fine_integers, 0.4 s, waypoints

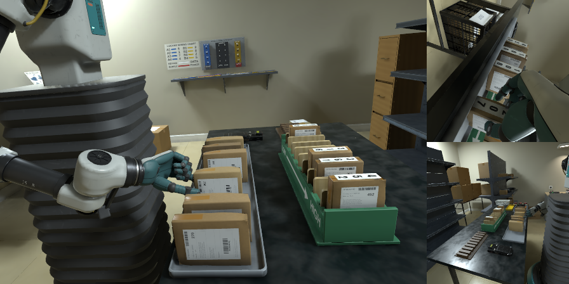R 336 -226 804, 91 -1 -41, 2 100 0, 24, tips 15 20 124, 15 74 125, 6 44 74, -10 40 66, -21 39 60. Base. Camera 440 -790 1093, -9 95 -31, 99 7 -9
33561,-22574,80385,160,19892,-88,2424,1495,1963,12436,1536,7401,12503,641,4374,7409,-955,3981,6563,-2121,3927,5988,0,0,0

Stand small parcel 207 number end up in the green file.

33883,-22629,80182,151,19909,-87,293,1491,2913,12356,1532,6665,12432,644,4373,7309,-955,4081,6463,-2066,3878,5940,-9,8,0
